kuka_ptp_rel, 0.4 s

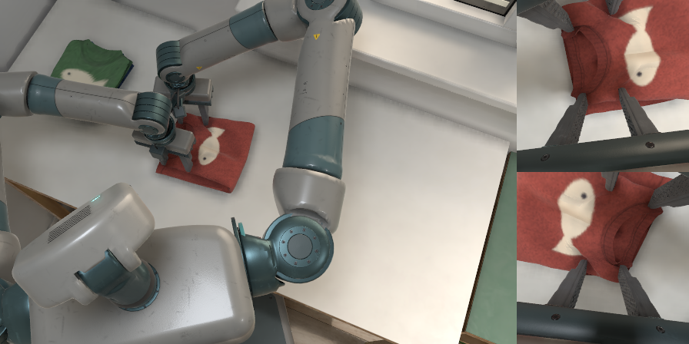R joints 100 26 -119 113 -91 66 103, 525 -111 31, -1 -3 -100, 30 95 -3, 54. L joints 85 10 -101 119 80 -80 80, 414 -49 31, -2 -4 -100, -50 -87 4, 54. Torso joints 669. Base. Camera -71 -143 1163, 34 -8 -94, -22 -98 0

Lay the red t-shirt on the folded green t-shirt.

R: PTP_REL {A1 -0.62, A2 -0.14, A3 -0.23, A4 -0.25, A5 -0.64, A6 -0.29, A7 0.16}
L: PTP_REL {A1 -0.52, A2 -0.06, A3 -0.39, A4 -0.27, A5 -0.64, A6 0.21, A7 -0.08}
